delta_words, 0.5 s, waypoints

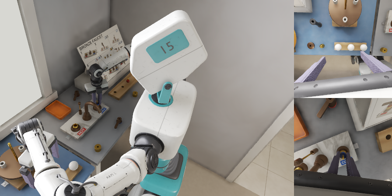R -170 1023 971, 0 100 0, 85 0 52, 21. L -283 856 426, 0 100 0, 33 0 95, 128. Base. Camera 1087, 10 69 72, 99 -14 0

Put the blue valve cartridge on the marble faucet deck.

R down 2 tipaway 0 open 26 L right 0 B500500500
